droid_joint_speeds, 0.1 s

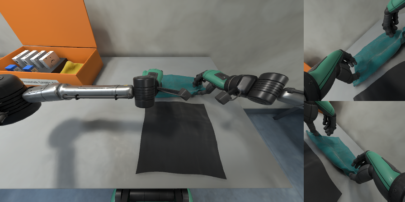R joints 74 85 -71 134 41 -36 48, 517 -210 32, 30 13 -94, 87 36 33, 23, tips 15 28 125, 21 66 126, 4 66 126, -13 66 122, -28 69 110. L joints 91 31 -88 124 20 -85 82, 520 -23 39, 34 -4 -94, -93 17 -34, 26, tips 15 -26 124, 21 -68 125, 4 -68 125, -13 -68 122, -28 -70 109. Torso joints 142. Base. Head 0 38. Camera 198 0 368, 60 0 -80, 0 -100 0

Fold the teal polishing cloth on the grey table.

[0.08, 0.05, 0.06, 0.06, 0.20, -0.07, -0.09, 0.74, 0.000, 0.000, 0.000, 0.000, 0.000, 0.000, 0.000, 0.013, 0.000, 0.000, 0.016, 0.000, 0.000, 0.000, 0.000, 0.24, 0.06, 0.08, 0.09, 0.31, 0.02, -0.08, 0.71, 0.000, 0.000, 0.000, 0.000, 0.000, 0.000, 0.000, 0.000, 0.000, 0.000, 0.000, 0.000, 0.000, 0.000, 0.000, 0.007, 0.000, 0.000, 0.00, 0.00, 0.00]
